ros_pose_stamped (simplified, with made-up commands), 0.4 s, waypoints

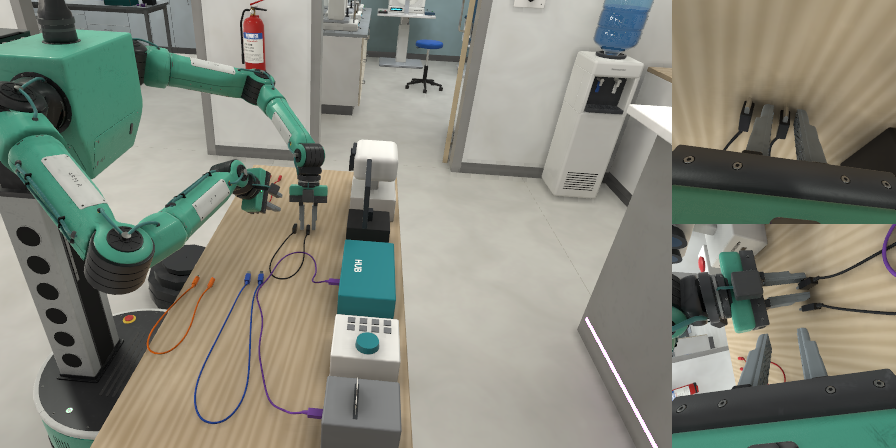R 547 22 946, 41 64 -64, -1 -70 -71, 29. L 627 87 836, 3 -34 -94, 100 8 0, 23. Base. Camera 775 -1108 1573, -5 85 -52, 100 8 4
right_pose: {position: {x: 0.5468, y: 0.0218, z: 0.9459}, orientation: {x: -0.902, y: 0.087, z: -0.194, w: 0.376}}
right_gripper: {position: 0.0288}
left_pose: {position: {x: 0.6271, y: 0.0869, z: 0.8360}, orientation: {x: 0.667, y: 0.724, z: -0.117, w: 0.130}}
left_gripper: {position: 0.0228}
base: {forward: 0.0000, left: 0.0000, turn_left: 0.000}

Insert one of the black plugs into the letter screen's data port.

right_pose: {position: {x: 0.5466, y: 0.0212, z: 0.9460}, orientation: {x: -0.902, y: 0.087, z: -0.194, w: 0.376}}
right_gripper: {position: 0.0358}
left_pose: {position: {x: 0.6272, y: 0.0872, z: 0.8370}, orientation: {x: 0.667, y: 0.724, z: -0.117, w: 0.130}}
left_gripper: {position: 0.0000}
base: {forward: 0.0002, left: 0.0000, turn_left: 0.000}
